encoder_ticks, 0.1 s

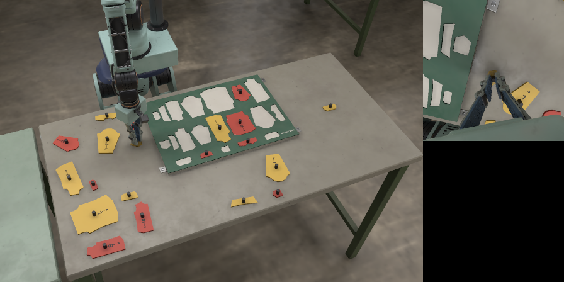R joints 19 27 5 133 -7 20 -43, 362 -86 17, 0 0 -100, 57 -82 0, 10. Torso joints 397. Base. Camera 1439 -222 1222, -61 24 -76, 35 93 2
2264,2356,2105,3566,1970,2274,1564,10,397,0,0,2048

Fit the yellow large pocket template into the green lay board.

2266,2343,2108,3567,1972,2285,1563,0,397,0,0,2048
